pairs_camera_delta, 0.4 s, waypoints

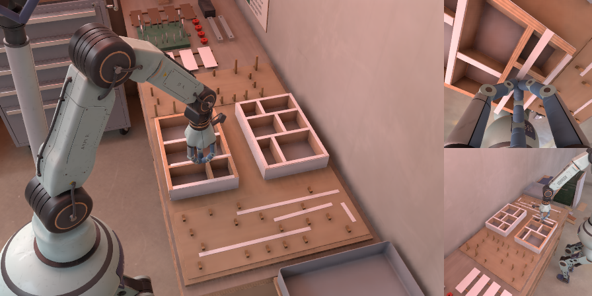R -65 32 1317, 0 68 74, 24 72 -66, 1, tips 0 -9 148, 6 6 146, -6 5 146. Base. Camera 1079, 0 -70 -72

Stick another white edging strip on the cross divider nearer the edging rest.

position x=+48 y=+61 z=-56 rotation rx=-0.3 ry=-0.9 rz=-0.3 grip=-1 thumb thumb_x=+0 thumb_y=+7 thumb_z=-4 index index_x=-5 index_y=-5 index_z=-3 middle middle_x=+6 middle_y=-5 middle_z=-3 | base forward=+0 left=+0 turn_left=+0.0
